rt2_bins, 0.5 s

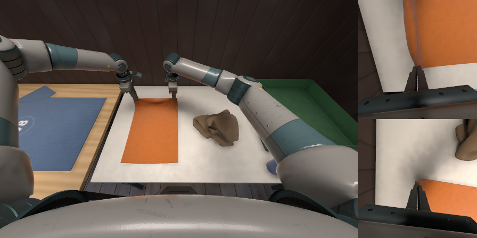R 699 32 73, 11 0 -99, -99 -1 -11, 4. L 696 283 73, 11 -2 -99, -99 -1 -11, 4. Base. Head 0 54. Camera 130 1 638, 58 0 -82, 0 -100 0

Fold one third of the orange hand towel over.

0 91 128 147 127 105 128 255 91 128 147 124 104 128 255 128 128 128 128 128
